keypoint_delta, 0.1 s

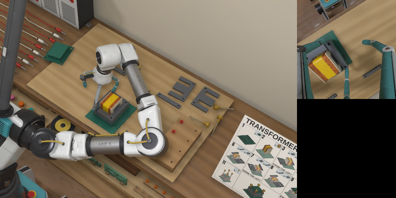R -125 1462 1095, -18 98 12, 11 -10 99, 126, tips 0 -73 200, 54 31 201, -63 38 199. Base. Camera 2343, 5 80 59, 100 -6 0

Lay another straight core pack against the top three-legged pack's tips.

R502501499502499514498502486t500502500i500500500m502497500 B500500500
